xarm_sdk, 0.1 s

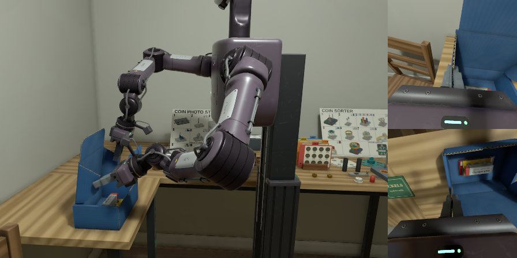R 489 -42 971, 29 -4 -95, 16 99 1, 2. L 505 148 952, 90 -8 -43, -8 -100 1, 2. Base. Camera 256 959 1304, -5 -97 -22, -100 5 1
right.set_servo_cartesian([488.8, -42.1, 970.6, 179.7, 17.3, 170.8])
right.set_gripper_position(18)
left.set_servo_cartesian([505.1, 147.5, 951.9, 178.7, -64.5, -3.5])
left.set_gripper_position(16)
base.move(0.0, 0.0, 0.0)

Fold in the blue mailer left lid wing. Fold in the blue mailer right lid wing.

right.set_servo_cartesian([476.7, -38.0, 959.3, 178.2, 25.3, 166.7])
right.set_gripper_position(0)
left.set_servo_cartesian([493.0, 143.7, 939.5, 173.6, -72.3, 4.7])
left.set_gripper_position(0)
base.move(0.1, 0.0, 0.0)
